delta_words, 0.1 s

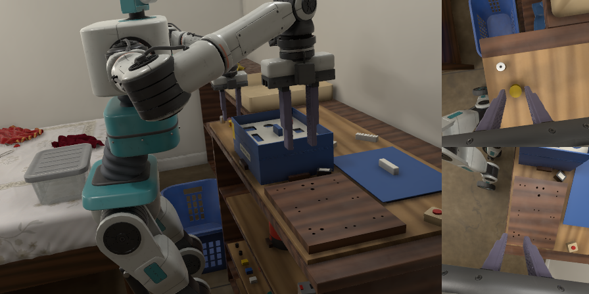R 129 295 790, 0 100 0, 98 0 20, 37. L -4 456 1560, -2 99 10, 98 0 22, 43. Base. Camera 510, -4 35 94, 99 10 0

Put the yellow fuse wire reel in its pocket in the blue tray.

R right 0 L down 14 tipaway 0 B500500500
